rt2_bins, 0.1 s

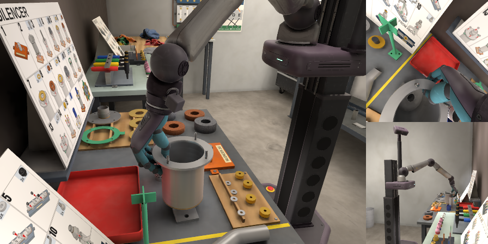R 572 399 122, -40 -4 -91, 91 10 -40, 0, tips 15 43 122, 22 55 125, 4 56 126, -12 50 122, -28 52 109. Base. Camera 600 894 469, -14 -90 -42, -99 14 2

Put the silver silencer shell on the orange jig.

0 128 128 130 128 128 128 255 128 128 128 128 128 128 128 128 128 128 128 128 128 128 128 128 128 128
